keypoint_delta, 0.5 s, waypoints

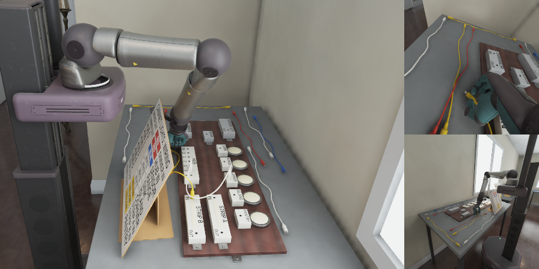R -97 708 1218, -30 95 -6, 21 12 97, 3, tips 18 33 107, 18 60 108, 7 43 74, -10 40 66, -21 39 60. Base. Camera 1510, 3 46 89, 100 -6 0

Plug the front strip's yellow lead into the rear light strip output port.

R500504500502501505500500496t500503498i501493497m500500497r500500497l500500497 B500500500
